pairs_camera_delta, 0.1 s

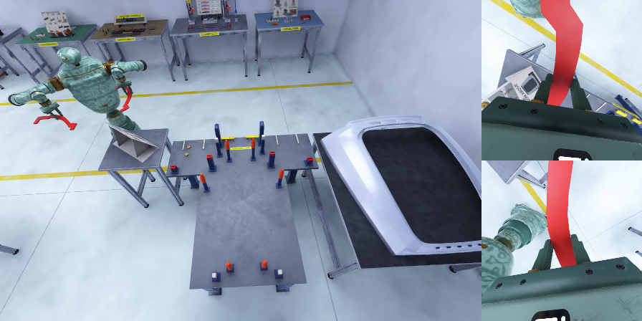R -1484 -357 1638, 4 60 80, -34 76 -56, 36. L -998 -605 1796, 5 60 80, 94 -30 17, 36. Base. Camera 1481, -4 -60 -80

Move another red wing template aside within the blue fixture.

R: position x=+1 y=-1 z=-1 rotation rx=-0.2 ry=-0.1 rz=+0.1 grip=-36 | L: position x=+1 y=-1 z=+0 rotation rx=-0.2 ry=-0.2 rz=+0.2 grip=-10 | base forward=+9 left=+26 turn_left=-0.5
